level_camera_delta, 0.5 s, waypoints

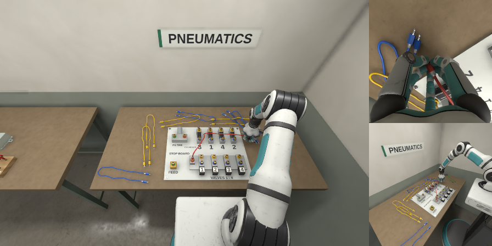R 448 891 598, 12 99 -1, -99 12 8, 10, tips 0 -18 145, 10 -3 146, 6 8 144, -7 9 144, -12 -3 145. Base. Camera 933, 0 77 64, 100 0 0

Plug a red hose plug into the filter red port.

R500471500500500500502t500524484i464509468m483475476r517476476l534507472 B500500500
